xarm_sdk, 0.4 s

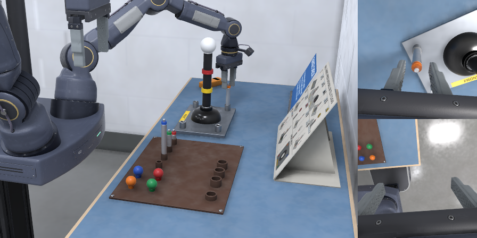R 366 -374 1229, 0 0 -100, 0 -100 0, 110. L 516 561 883, 1 0 -100, -48 -88 0, 38. Base. Camera 774 -1291 1482, -22 90 -37, 97 24 1
right.set_servo_cartesian([365.9, -374.3, 1228.8, 180.0, 0.1, 0.0])
right.set_gripper_position(850)
left.set_servo_cartesian([516.3, 561.0, 883.0, -179.8, -0.3, -28.8])
left.set_gripper_position(296)
base.move(0.0, 0.0, 0.0)

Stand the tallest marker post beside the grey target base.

right.set_servo_cartesian([365.8, -374.6, 1228.8, 180.0, 0.1, 0.0])
left.set_servo_cartesian([535.9, 529.6, 958.0, -179.8, -0.3, -28.8])
base.move(-0.1, -0.1, 0.0)
